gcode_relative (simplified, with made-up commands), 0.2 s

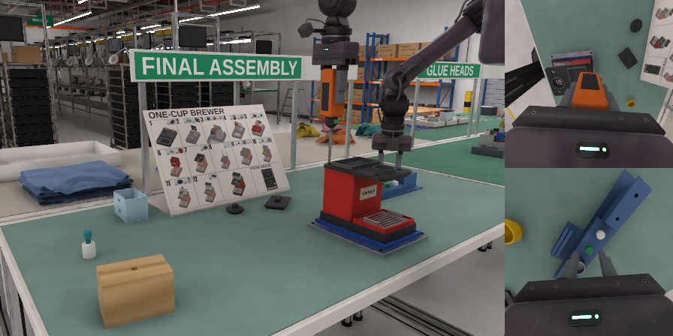R 417 -385 70, 0 0 -100, -91 -42 0, 38. L 438 -16 315, 0 -1 -100, 90 -43 0, 42. Base. Camera 4 858 374, 59 -77 -23, -79 -61 1

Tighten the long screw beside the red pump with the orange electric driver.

T2 G91 G1 X0.0 Y0.0 Z0.0 A0.0 B0.0 C0.0 S32.0
